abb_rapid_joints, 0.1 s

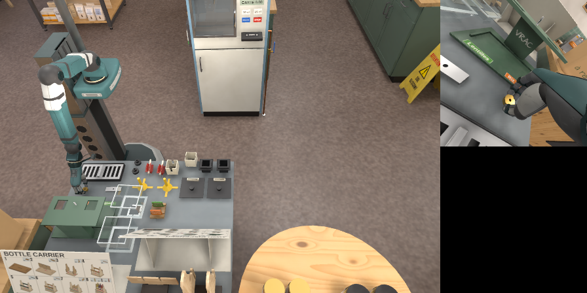R joints 91 61 105 -23 1, 70 -554 790, 1 -1 -100, -3 -100 1, 19, tips 16 29 124, 24 65 125, 6 62 125. Torso joints 714. Base. Camera 892 -1324 2067, -7 64 -76, 100 6 -5
MoveAbsJ [90.6,60.6,105.1,-23.4,1.4], vmax, fine, tool0;
g_MoveTo 19.1;
Set_thumb [15.7,29.5,123.8];
Set_index [23.8,64.8,125.3];
Set_middle [6.0,62.4,124.9];
Set_torso [713.8];
Set_base [0.0,0.0,0.0];

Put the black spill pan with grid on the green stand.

MoveAbsJ [90.9,60.5,107.8,-26.2,1.9], vmax, fine, tool0;
g_MoveTo 3.4;
Set_thumb [17.1,43.2,119.8];
Set_index [22.7,57.5,123.4];
Set_middle [6.4,55.3,122.1];
Set_base [-0.2,0.0,0.0];
